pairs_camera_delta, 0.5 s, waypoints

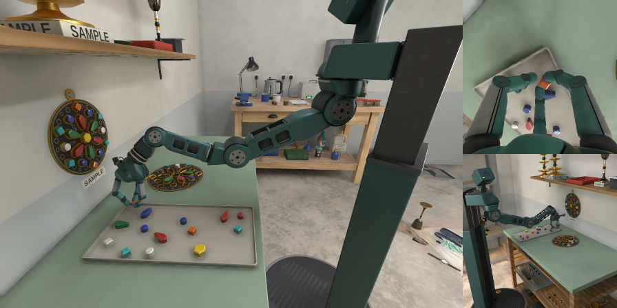R -338 163 714, -16 93 32, 87 -2 49, 17, tips 0 -14 150, 15 9 152, -17 10 152. Base. Camera 478, 0 -92 -40

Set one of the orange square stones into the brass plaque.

position x=+110 y=-74 z=+140 rotation rx=+0.1 ry=-12.0 rz=-5.7 grip=-14 thumb thumb_x=+0 thumb_y=+0 thumb_z=+0 index index_x=-6 index_y=-4 index_z=-3 middle middle_x=+6 middle_y=-4 middle_z=-3 | base forward=+0 left=+0 turn_left=+0.0
